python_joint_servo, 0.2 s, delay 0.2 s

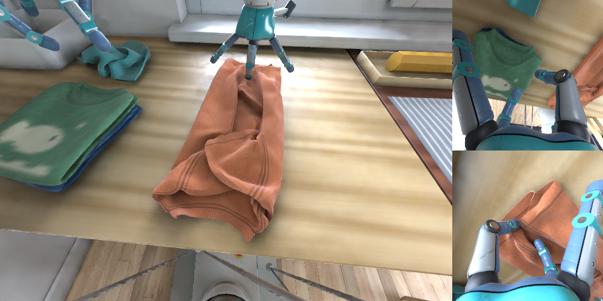R joints 74 13 -70 49 74 -80 -119, 549 -61 16, -1 0 -100, -98 22 1, 39, tips 0 -26 123, 96 0 109, 0 26 124, -96 0 108. L joints 84 62 -83 116 -89 78 35, 410 221 144, -1 0 -100, 82 -57 -1, 36, tips 0 25 123, 96 0 109, 0 -24 123, -93 0 111. Torso joints 401. Base. Head 0 56. Camera 148 0 240, 56 0 -83, 0 -100 0
right.servo_j([1.284, 0.232, -1.229, 0.854, 1.293, -1.394, -2.073])
right.gripper.move(0.039)
right.move_thumb(0.000, -0.026, 0.123)
right.move_index(0.096, 0.000, 0.109)
right.move_middle(0.000, 0.026, 0.124)
right.move_ring(-0.096, 0.000, 0.108)
left.servo_j([1.460, 1.084, -1.449, 2.022, -1.550, 1.356, 0.618])
left.gripper.move(0.036)
left.move_thumb(0.000, 0.025, 0.123)
left.move_index(0.096, 0.000, 0.109)
left.move_middle(0.000, -0.024, 0.123)
left.move_ring(-0.093, 0.000, 0.111)
torso.move(0.401)
base.move(0.000, 0.000, 0.000)
head.move(0.002, 0.977)

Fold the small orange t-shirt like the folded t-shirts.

right.servo_j([1.280, 0.225, -1.230, 0.841, 1.291, -1.388, -2.080])
right.move_thumb(0.000, -0.027, 0.122)
right.move_ring(-0.097, 0.000, 0.108)
left.servo_j([1.459, 1.083, -1.449, 2.021, -1.550, 1.355, 0.617])
left.move_index(0.096, 0.000, 0.108)
left.move_middle(0.000, -0.025, 0.123)
left.move_ring(-0.096, 0.000, 0.108)
